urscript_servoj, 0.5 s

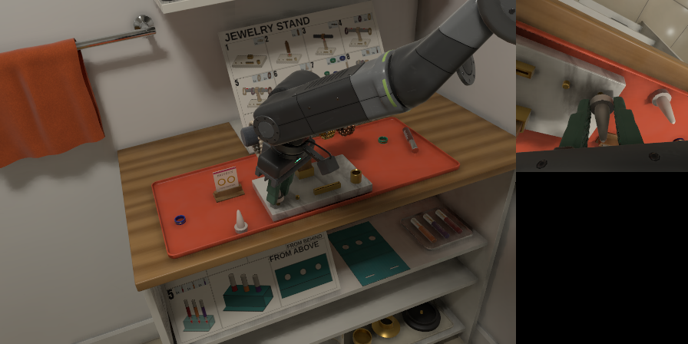R joints -64 27 89 -2 47 8, 351 436 55, 15 25 -96, -84 54 0, 24. Torso joints 253. Base. Camera -316 320 569, 81 18 -56, 15 -98 -11
servoj([-1.1185, 0.4719, 1.5510, -0.0403, 0.8245, 0.1415])
rq_move(198)
set_torso([0.253])
set_base([0.000, 0.000, 0.0000])

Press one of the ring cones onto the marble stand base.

servoj([-1.1194, 0.4839, 1.5690, -0.0533, 0.7891, 0.1595])
rq_move(218)
set_base([0.000, 0.000, 0.0001])
